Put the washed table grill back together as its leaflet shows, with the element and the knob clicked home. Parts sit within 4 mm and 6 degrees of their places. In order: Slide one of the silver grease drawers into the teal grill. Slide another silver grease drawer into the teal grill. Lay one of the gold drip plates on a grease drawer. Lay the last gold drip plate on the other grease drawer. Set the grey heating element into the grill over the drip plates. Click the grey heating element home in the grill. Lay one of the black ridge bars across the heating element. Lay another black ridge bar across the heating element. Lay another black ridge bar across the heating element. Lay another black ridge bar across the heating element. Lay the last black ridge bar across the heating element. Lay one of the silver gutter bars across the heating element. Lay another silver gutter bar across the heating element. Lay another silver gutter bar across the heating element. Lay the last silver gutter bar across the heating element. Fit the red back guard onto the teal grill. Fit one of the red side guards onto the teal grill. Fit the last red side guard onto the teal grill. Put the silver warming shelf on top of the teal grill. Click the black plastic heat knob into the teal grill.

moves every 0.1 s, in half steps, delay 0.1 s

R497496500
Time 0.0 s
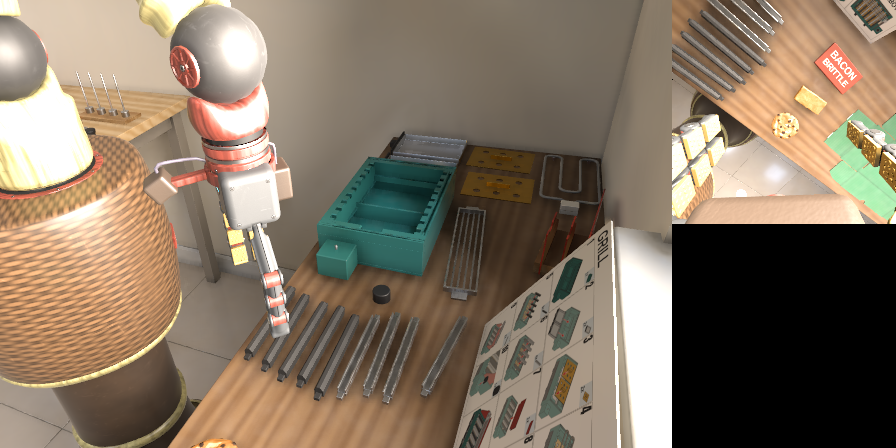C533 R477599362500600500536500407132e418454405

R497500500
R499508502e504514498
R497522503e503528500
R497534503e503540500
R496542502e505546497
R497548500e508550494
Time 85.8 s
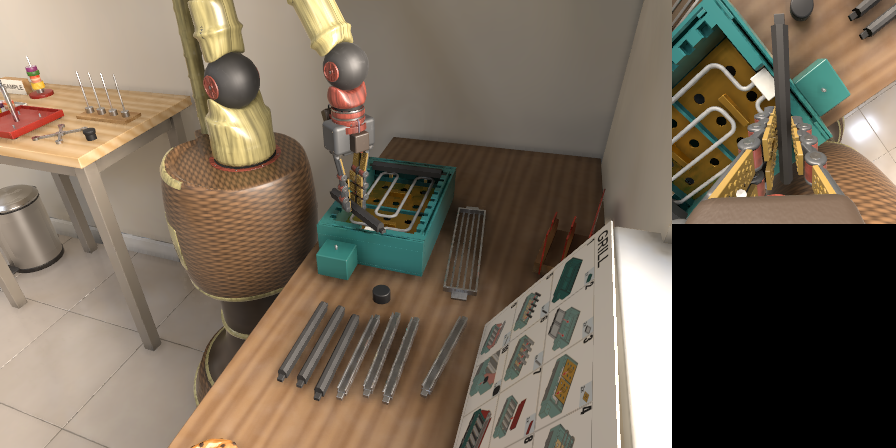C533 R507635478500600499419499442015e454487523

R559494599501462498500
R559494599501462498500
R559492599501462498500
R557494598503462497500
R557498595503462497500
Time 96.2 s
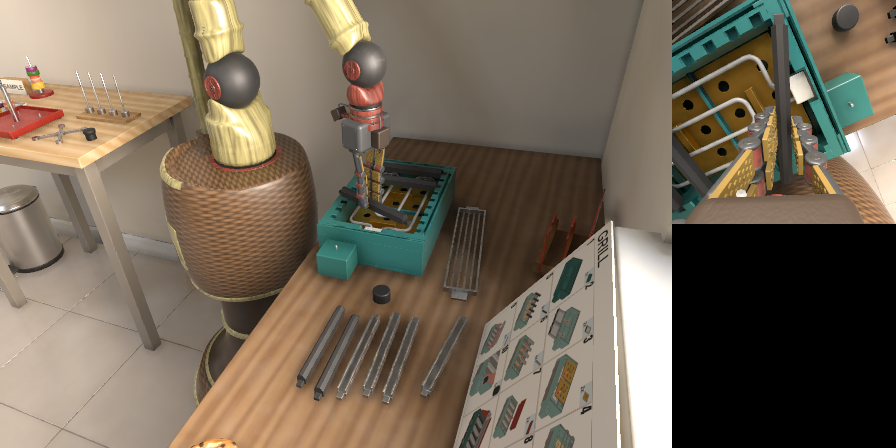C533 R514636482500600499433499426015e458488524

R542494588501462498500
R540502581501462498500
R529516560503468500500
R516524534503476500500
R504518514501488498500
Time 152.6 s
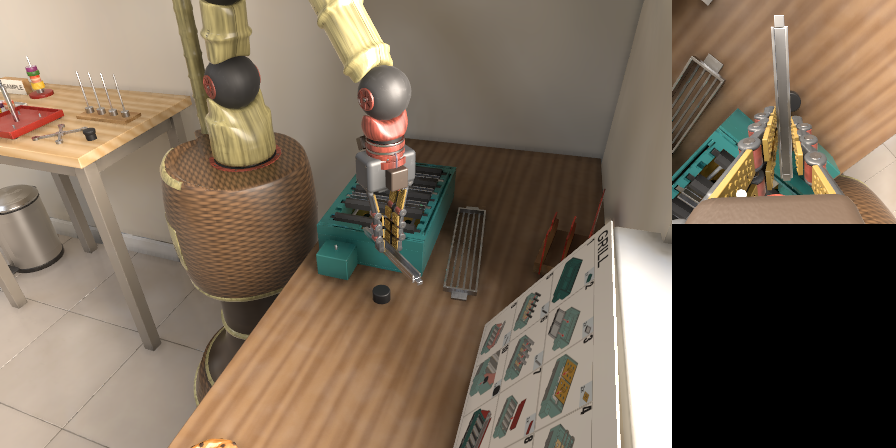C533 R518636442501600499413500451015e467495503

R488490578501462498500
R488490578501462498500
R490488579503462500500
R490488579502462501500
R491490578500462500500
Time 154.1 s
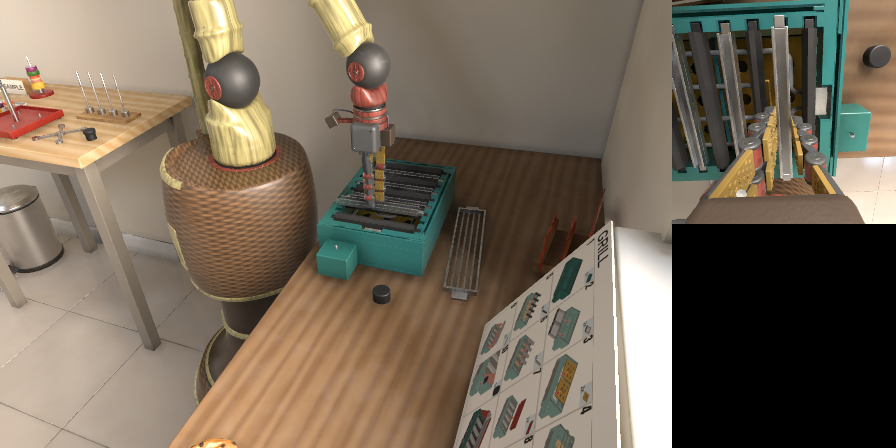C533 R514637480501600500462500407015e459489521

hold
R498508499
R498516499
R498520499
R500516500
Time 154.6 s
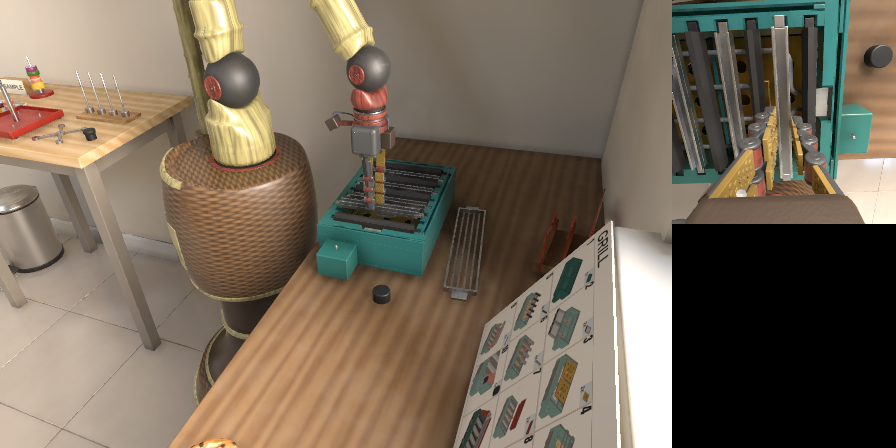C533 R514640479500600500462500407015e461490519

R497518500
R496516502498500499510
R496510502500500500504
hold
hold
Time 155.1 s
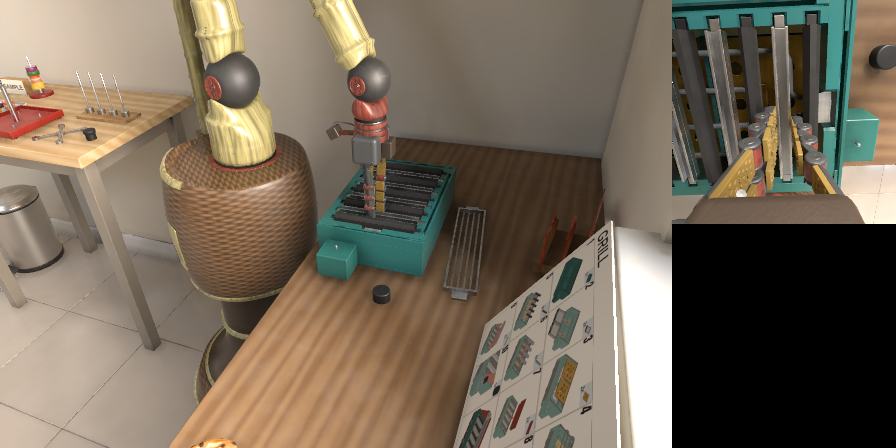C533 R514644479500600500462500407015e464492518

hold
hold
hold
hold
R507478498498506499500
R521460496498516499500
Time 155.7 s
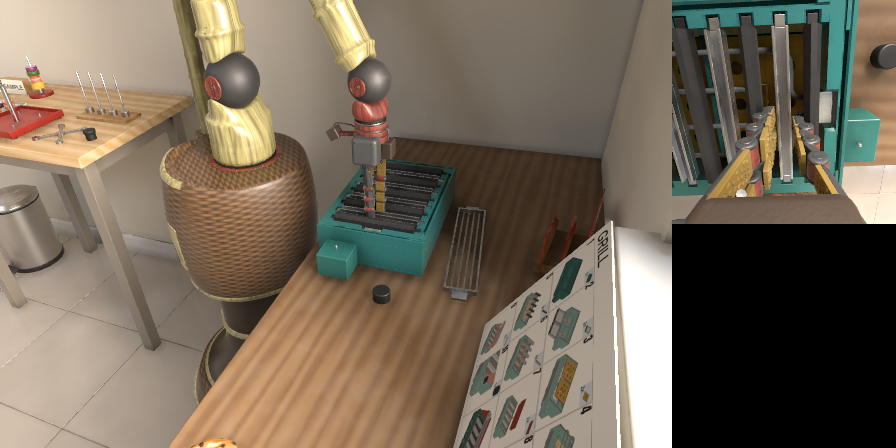C533 R514644479500600500462500407019e463492518

R549458491501526498500
R571472486503534500500
R588482481503540500500
R590488481501540498503
R589488482501540498500
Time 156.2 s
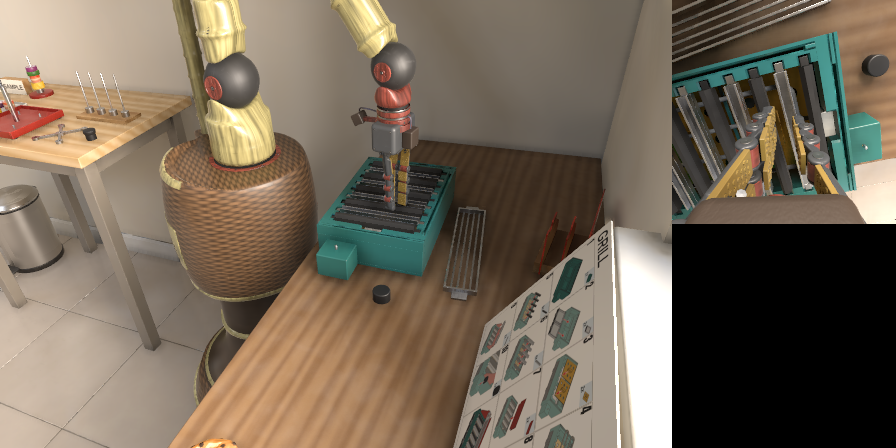C533 R531637476501600501439501421019e471493516

R586488483500540497500
R586488483500540497500
R588488481500540497500
R589488482501540498500
R590488481500540497500
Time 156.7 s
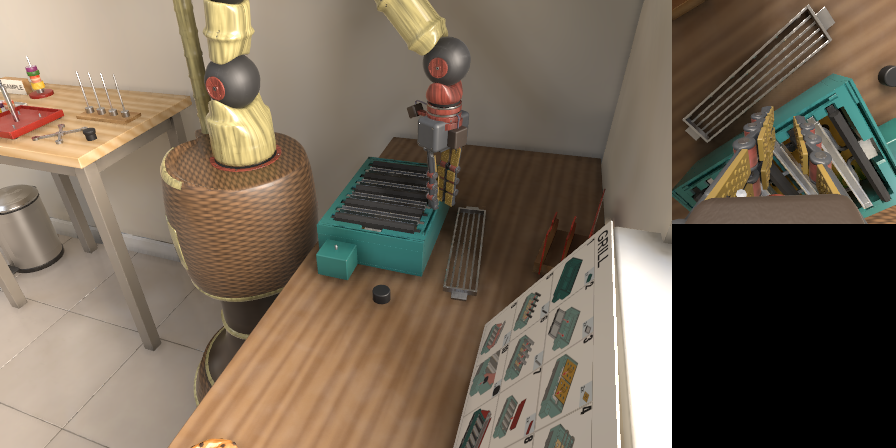C533 R553635471501600501415501447022e485499511

R588488481500540497500
R588488481500540497500
R588488481500540497500
R589488482500540497500
R589488482500540497500
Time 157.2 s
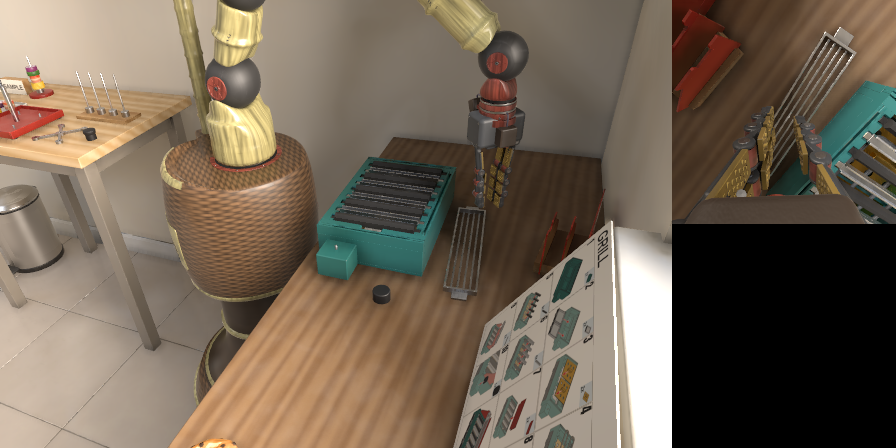C533 R577633466502600500402502480022e498507506

R589488482500540497500
R588490481500540497500
R588488481500540497500
R588488481498540496500
R588488481498540496500
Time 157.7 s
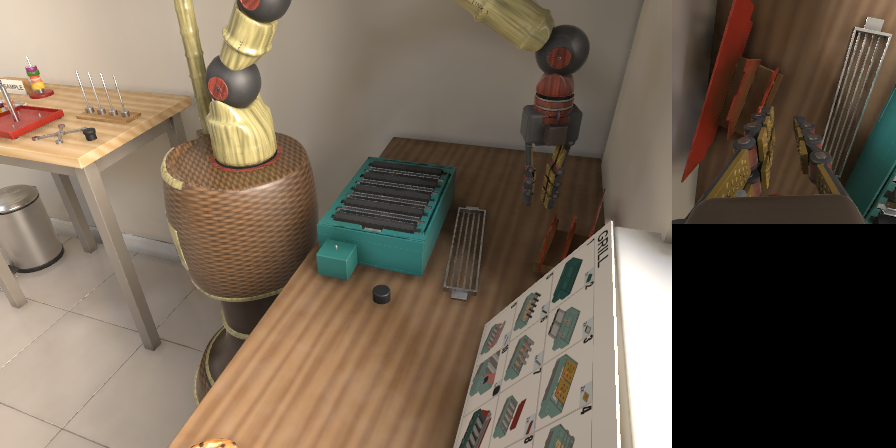C533 R600631461503600500401503515022e513519503

R586492483500540497500
R584498483500540497500
R564512488500534497500
R542522493498528496500
R517516498500516497500
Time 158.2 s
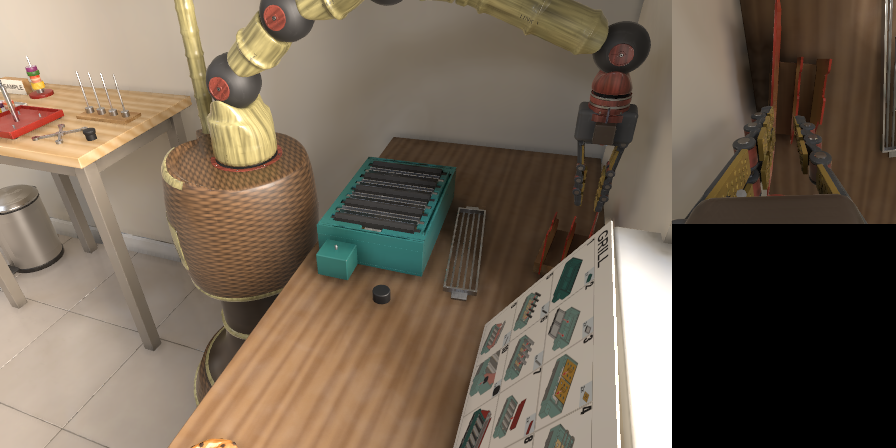C533 R620632457503600498411503546022e525535500

hold
hold
R497494500498500499500
hold
hold
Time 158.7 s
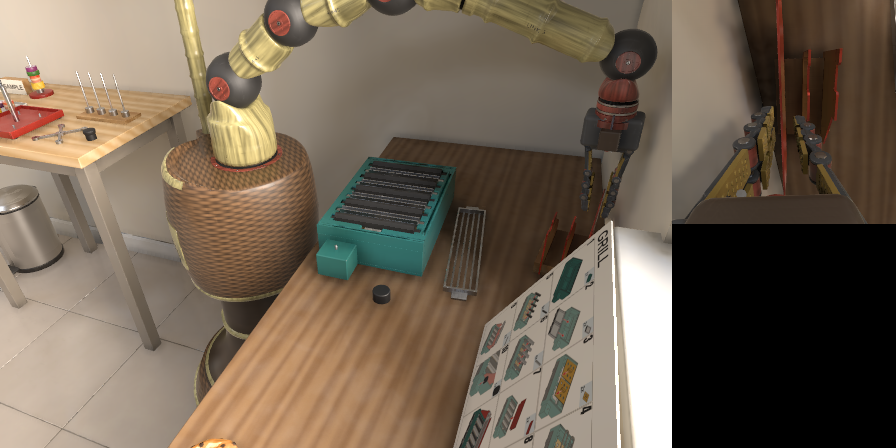C533 R622633457504600498414505551022e526536499

R496516499
R494534498
R494546498500502500500
R498538499
R497532500
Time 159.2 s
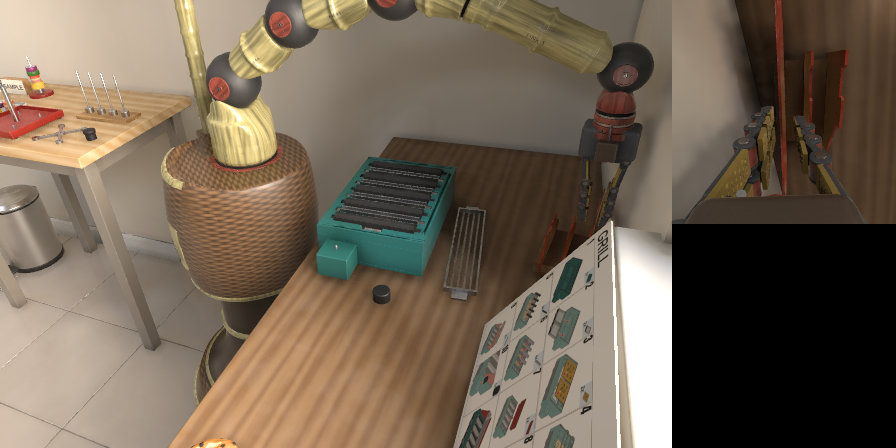C533 R622641456504600498414505551022e527540499

R497528500500500497478
R497516500
R497504500
R499498502500500500500
hold
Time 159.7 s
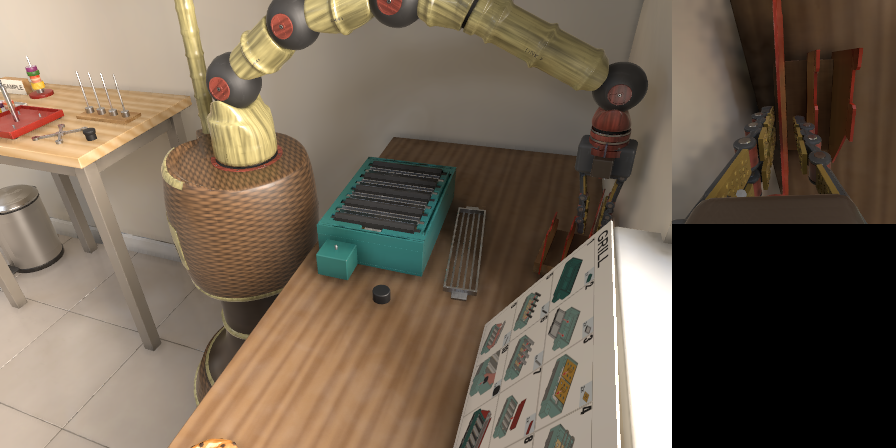C533 R622646456505600498414505551016e527541498

hold
hold
R496494502
hold
hold
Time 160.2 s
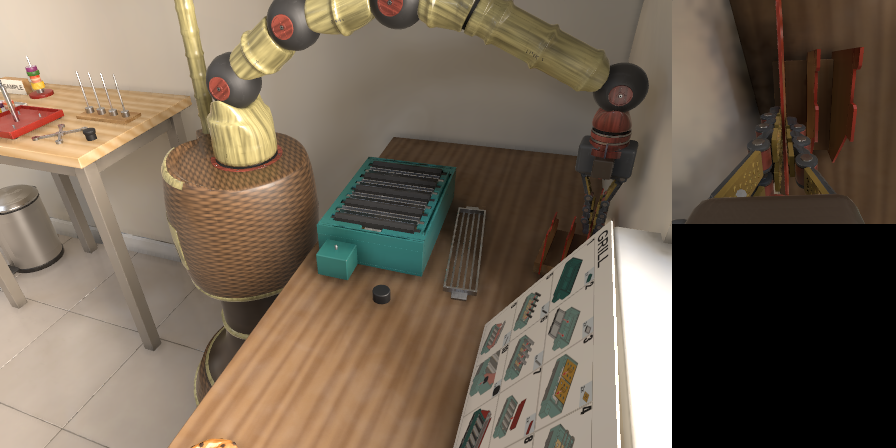C533 R622646456504600498414505551002e528542498

hold
hold
hold
R497492500
hold
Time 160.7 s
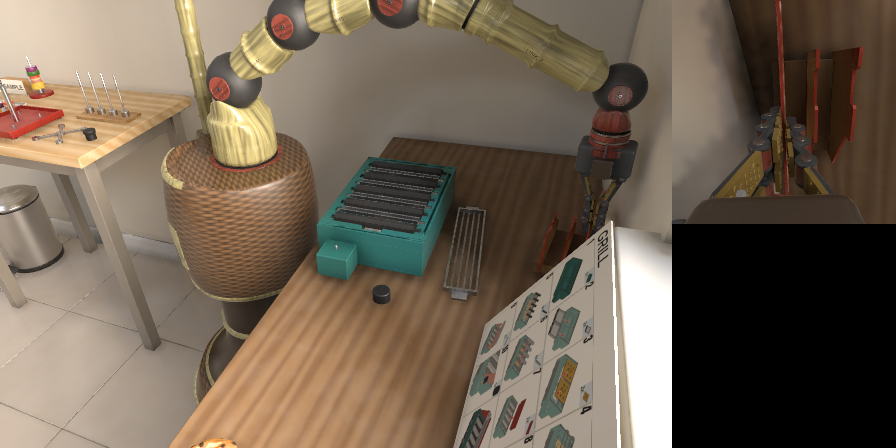C533 R622646456504600498414505551002e528542498

hold
R496492502
hold
hold
R497474503
R496452502
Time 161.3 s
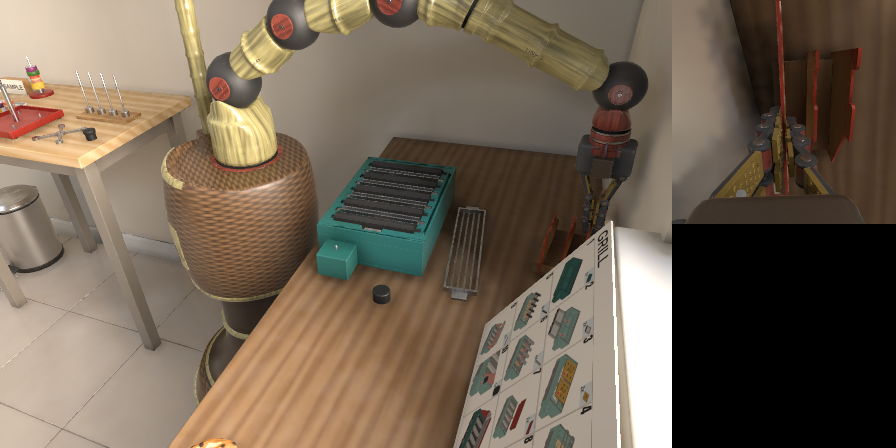C533 R622646456504600498414505551002e527541498

R496424502
R493412502500498500500
R491392505
R481384510500498500500
R462384518502496501500
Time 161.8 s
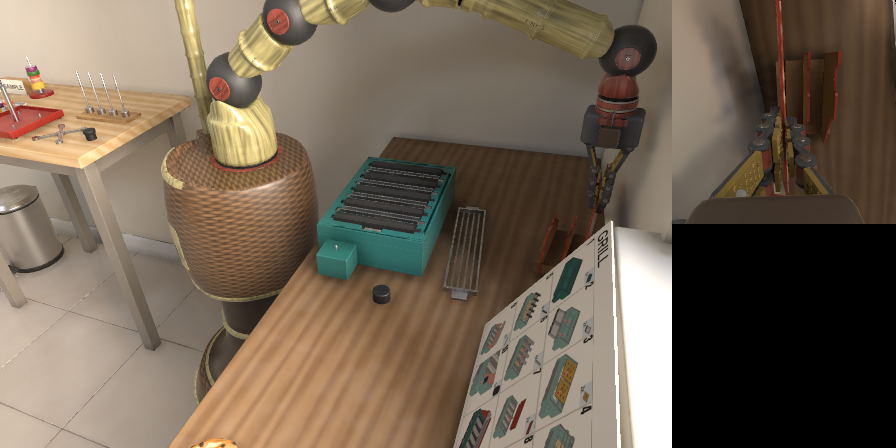C533 R621626456505600498414505551002e522530501

R444398527500494503500
R424428536500494503500
R407460545500494503500
R393486552503494503500
R389494554503494503500
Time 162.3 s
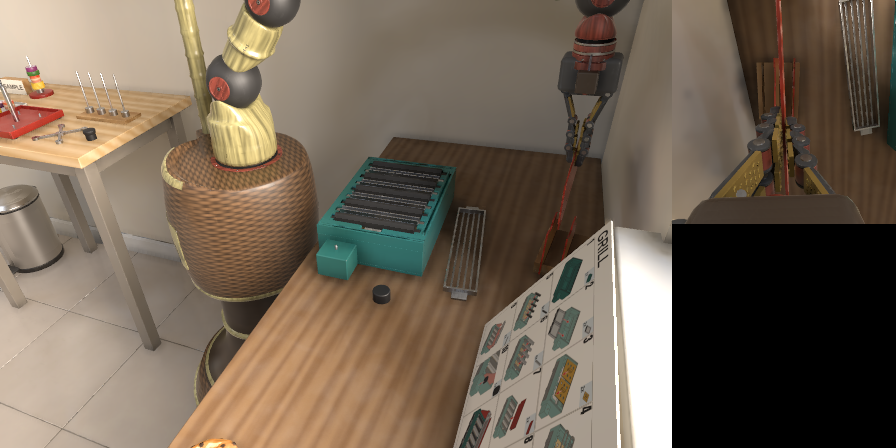C533 R604608465504600498412505546002e505509508

R388500556502494504500
R389500554500492503500
R389500554500492503500
R389498554502494504500
R389500554502496504500
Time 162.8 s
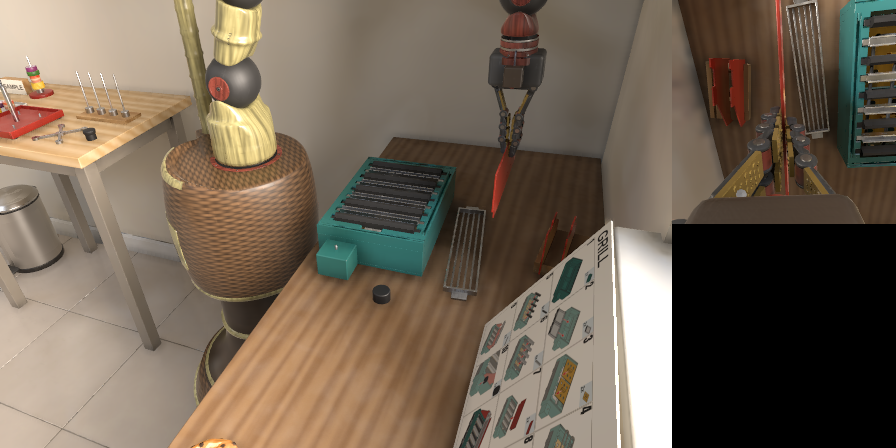C533 R576609478503600499409504541002e484494518

R390504553502496504500
R402526547500496503500
R420548538500496503500
R451562525
R480554509
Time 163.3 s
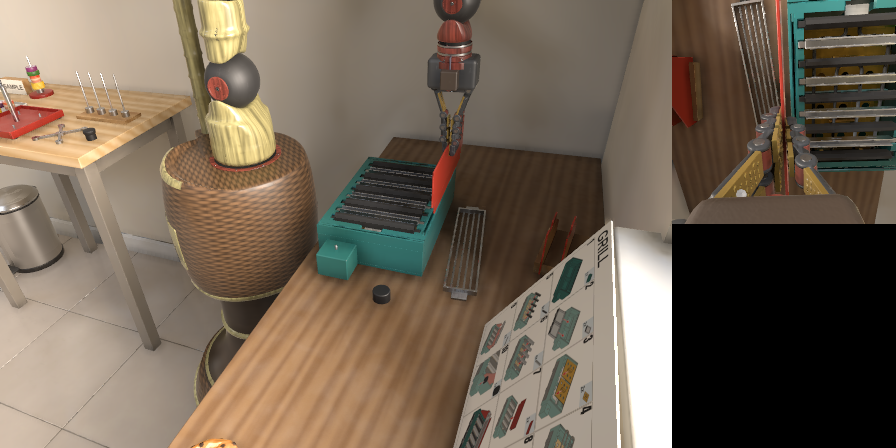C533 R553616490502600499407502538002e472490524

R495532503
R497508500
hold
hold
hold
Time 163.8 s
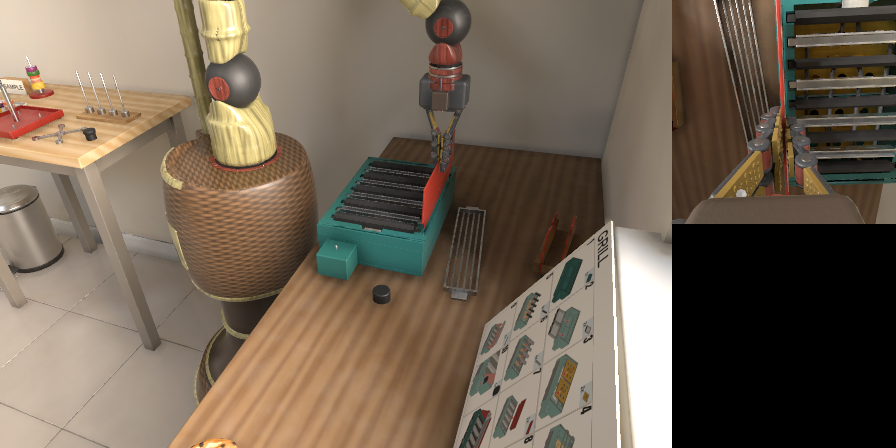C533 R552623490501600499407501538002e473491523

hold
hold
R500498500
R500498500
hold
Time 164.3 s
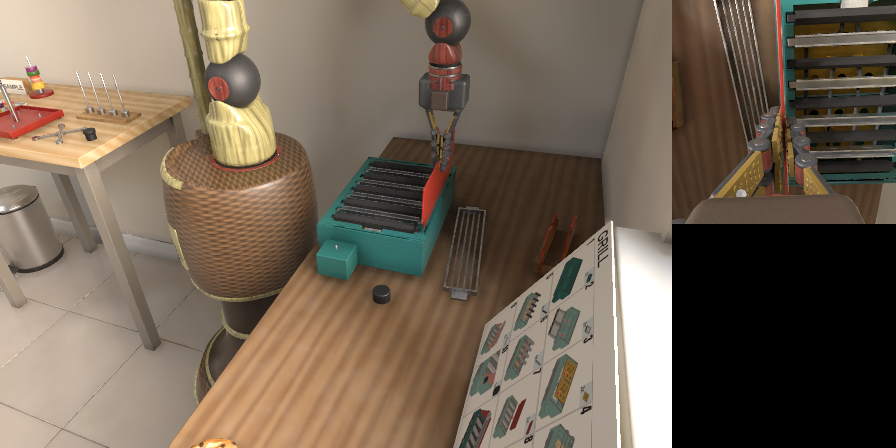C533 R552623490501600499407501538002e474491523

hold
hold
R496502502501500498500
R496512502
R496520502
R497522500
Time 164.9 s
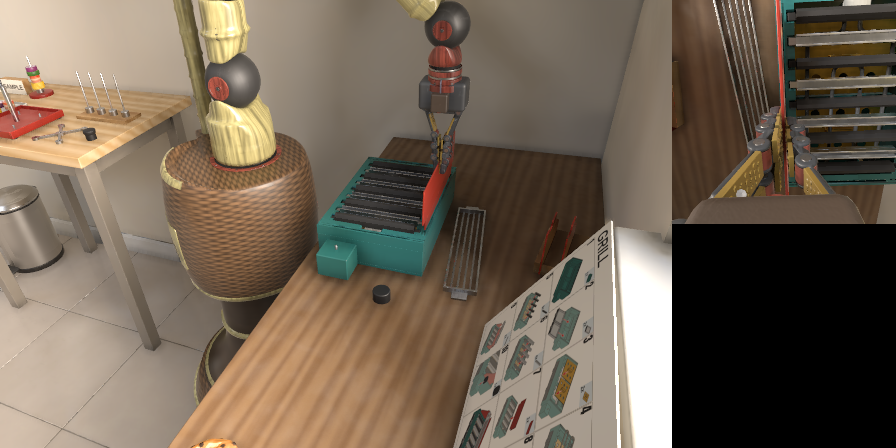C533 R552625490501600500407501538002e475492522

R497522500
R497520500
R497510500
hold
R496498502
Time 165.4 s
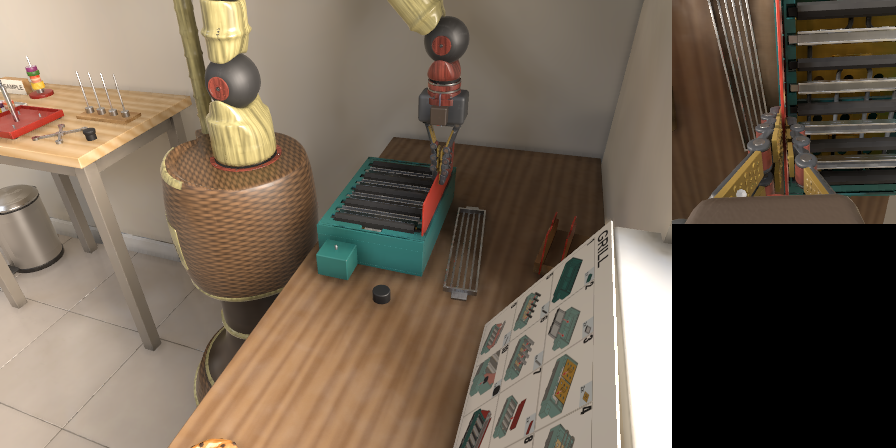C533 R552631490501600500407501538002e477493521

hold
hold
R499500502500500500510
R499500502500500500509
hold
hold
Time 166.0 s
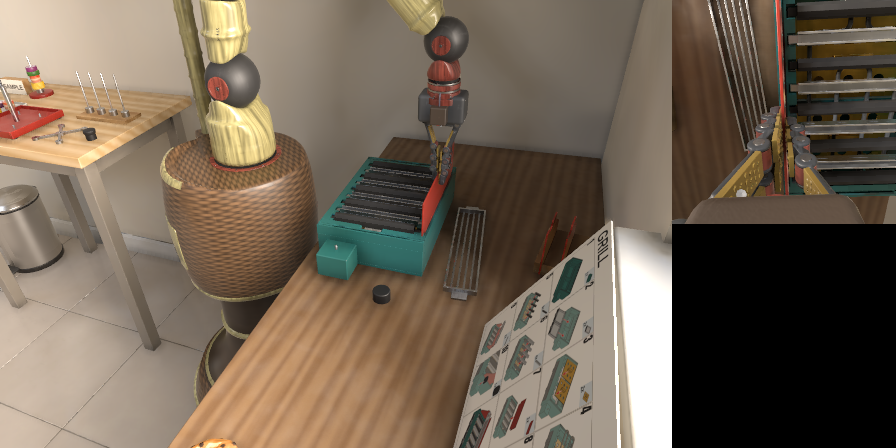C533 R552631490501600500407501538005e478494521

hold
R496494502
R496482502
R497462500
R503436497500500500504
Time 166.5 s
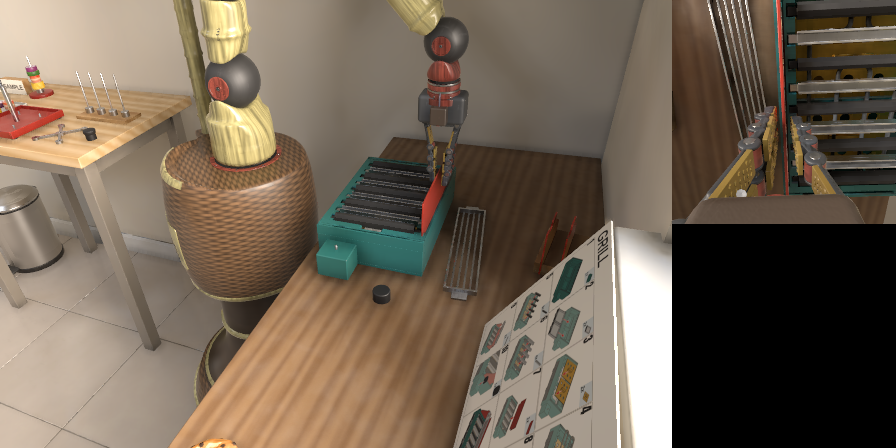C533 R552629490501600500407501538015e476492522

R511412493
R532416482500502500500
R559446468500506500500
R582490456502508501500
R597518450502508501500
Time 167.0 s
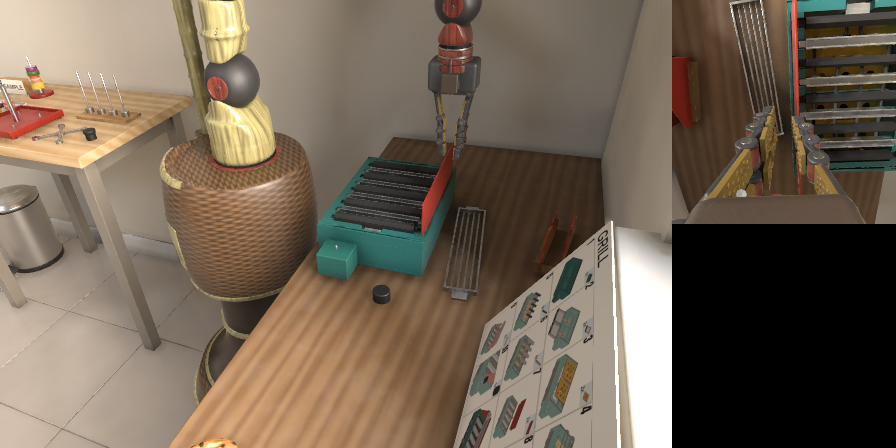C533 R560613486502600500408502540019e479492520

R599532449500508500500
R599532449498508499500
R596530449500510497500
R597530450500510497500
R597534450500508497500
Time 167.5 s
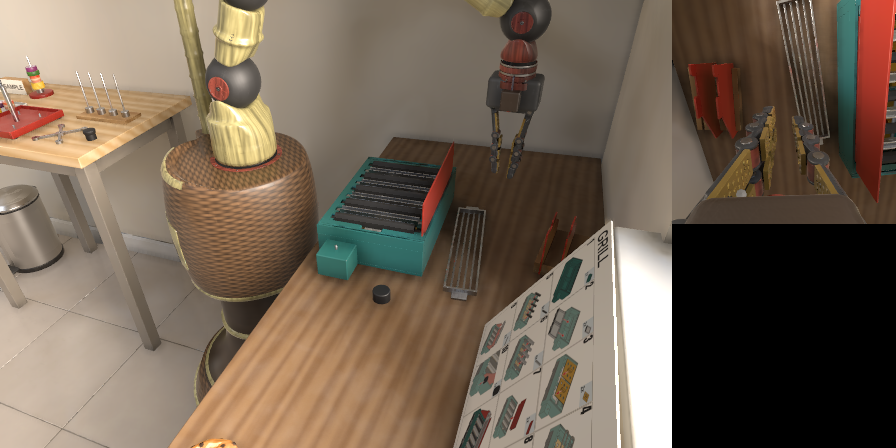C533 R586621472500600501412500547019e501507509

R597536450498506499500
R580540459498504499500
R550542474
R519534490498502496500
R501514498
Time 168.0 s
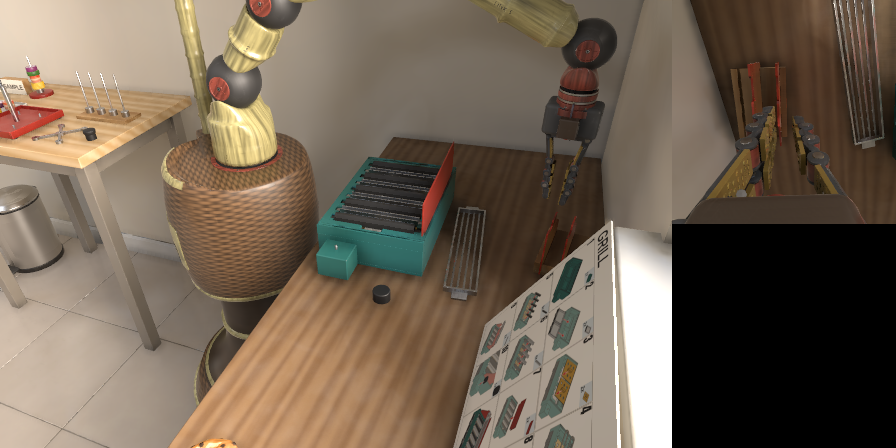C533 R605631462500600501414499550019e516523502

hold
R499496502
hold
hold
hold
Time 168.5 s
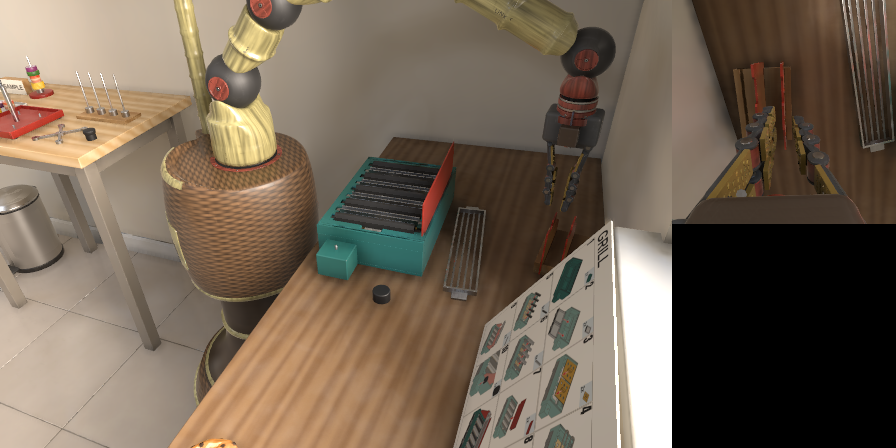C533 R605633462501600500414501551019e516523503

R496494502
hold
R496494502
hold
hold
R497520500
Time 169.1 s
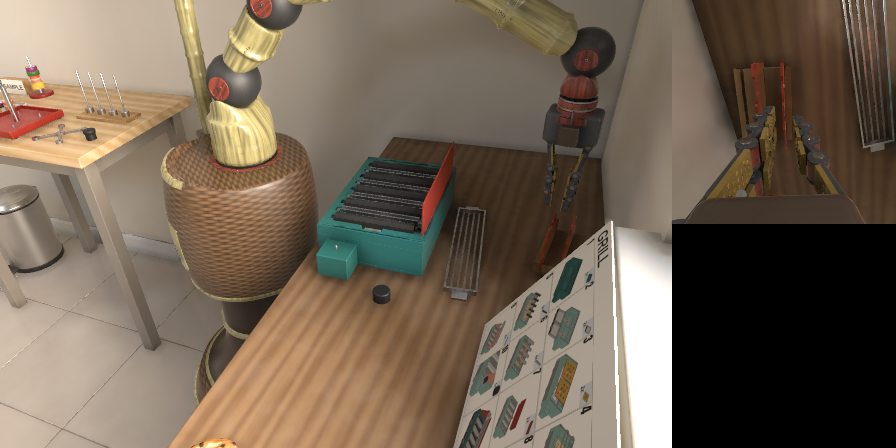C533 R605632462501600500414501551019e515522503

R497542500500500503500
R497554500
R500544500
R497536503
R495532503498500499481
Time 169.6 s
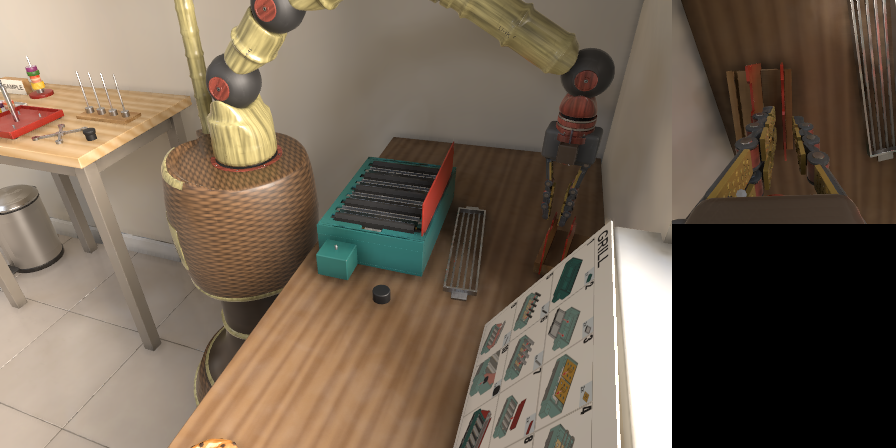C533 R606643462500600501414500551019e519528501

R496520502
R497508500
hold
hold
hold
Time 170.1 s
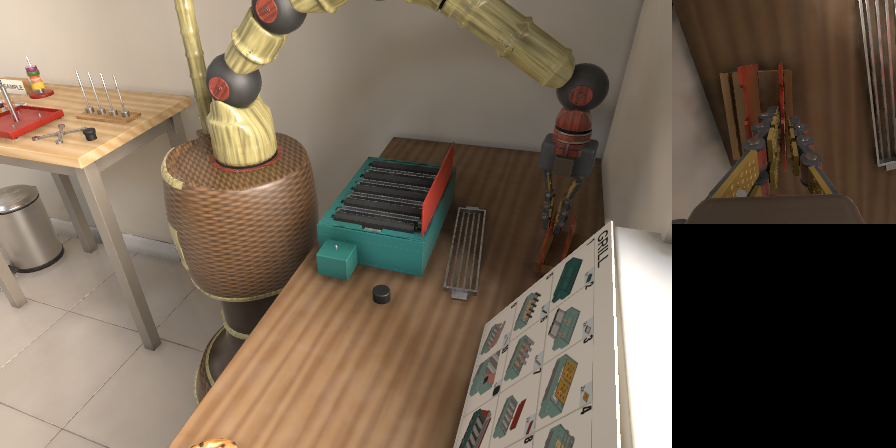C533 R605647462500600500414500551003e520529501

hold
hold
hold
hold
hold
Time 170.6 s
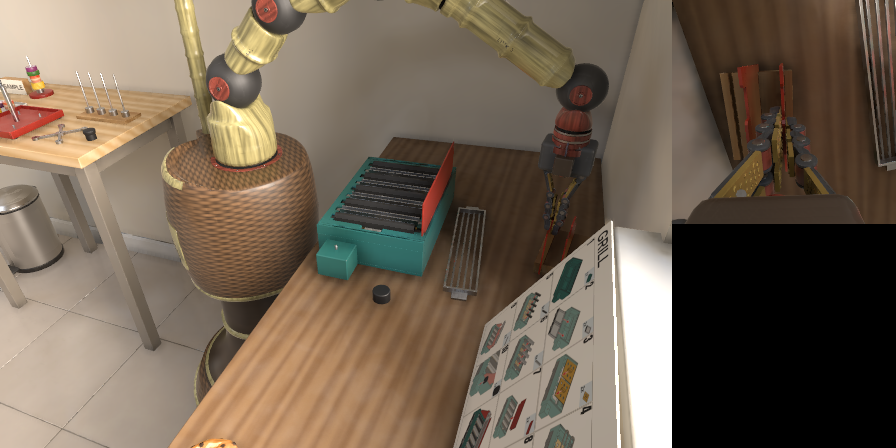C533 R605647462500600500414500551002e519529501

R497494503
hold
hold
hold
R497474500
R496452502501498498500
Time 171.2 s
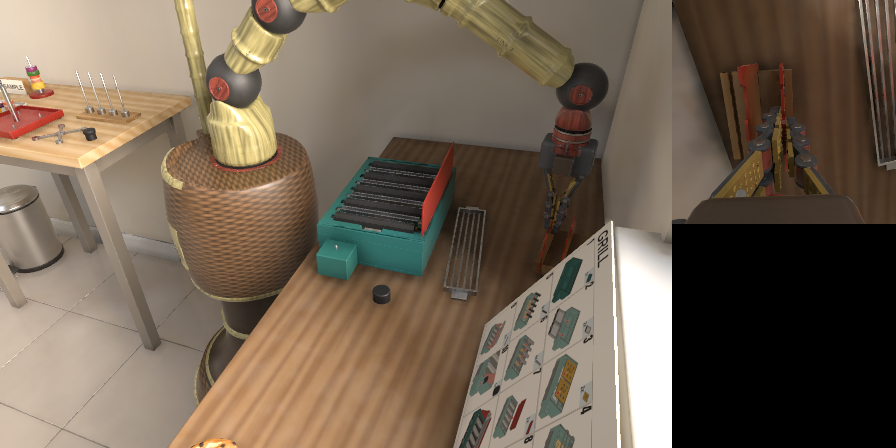C533 R605647463500600500414500551002e519529501

R495426503501490498500
R488418511502478501500
R480408522499470502500
R468410536499464502500
R458412551500462500500
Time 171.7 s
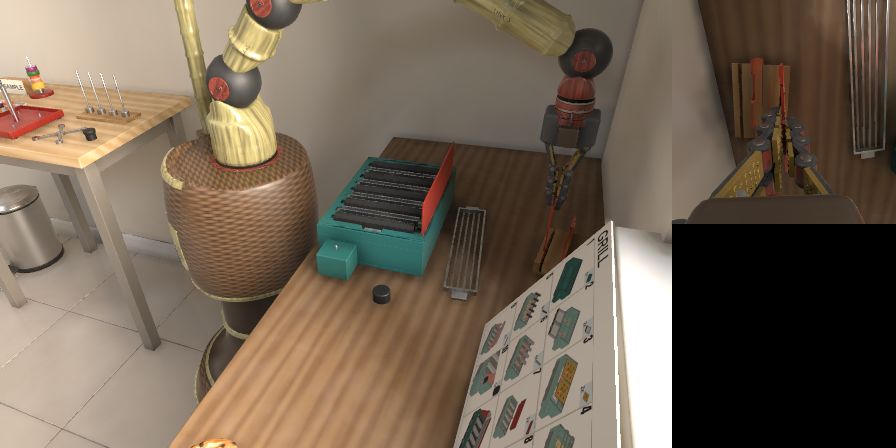C533 R603629465501600500407501537002e512517506

R451420561502460501500
R443432567502460501500
R440442570502460501500
R438448576500460500500
R437450578500460500500
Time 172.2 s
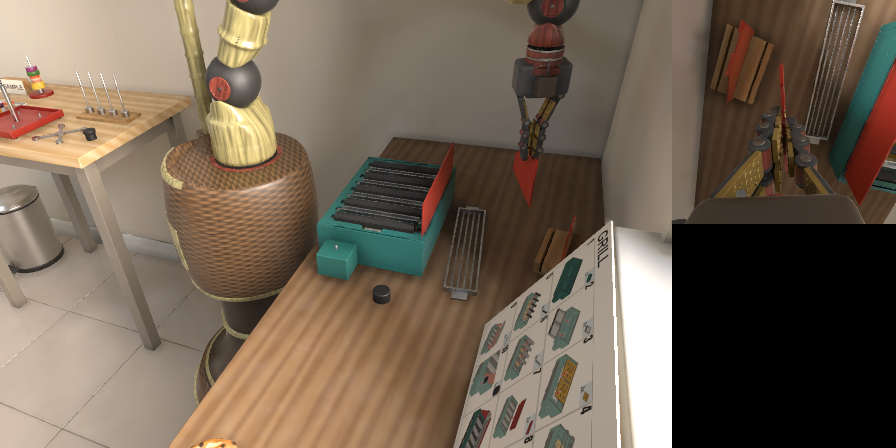C533 R590612481501600500400501503002e496501517

R434456578502458501500
R434458578502458501500
R436460579502460501500
R434460581502460501500
R433466582502460501500
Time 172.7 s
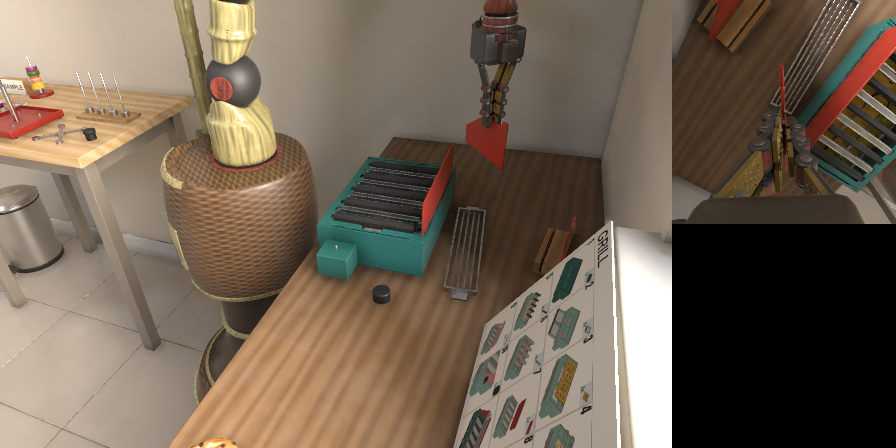C533 R574602501501600500405501467002e478490527

R432470581502458501500
R432478581502458501500
R432486584502460501500
R432502584502460501500
R434520581500460500500
